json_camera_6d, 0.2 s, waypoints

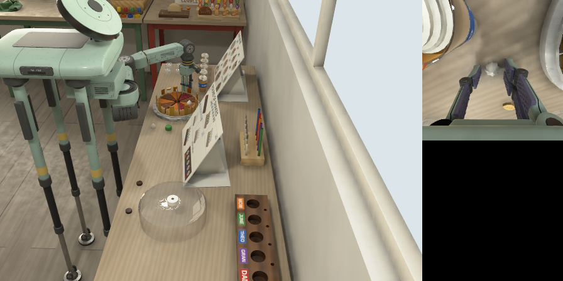R -135 -307 2244, -2 82 57, -51 48 -71, 43. Base. Camera 1045, 2 -82 -57
{"arm": {"position": [-0.135, -0.307, 2.244], "rotation": [0.858, 0.305, -0.412, -0.513, 0.480, -0.712], "gripper": 0.043}, "base": [0.000, 0.000, 0.000]}

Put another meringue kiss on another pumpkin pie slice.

{"arm": {"position": [-0.135, -0.306, 2.244], "rotation": [0.858, 0.306, -0.413, -0.513, 0.480, -0.711], "gripper": 0.022}, "base": [0.000, 0.000, 0.000]}
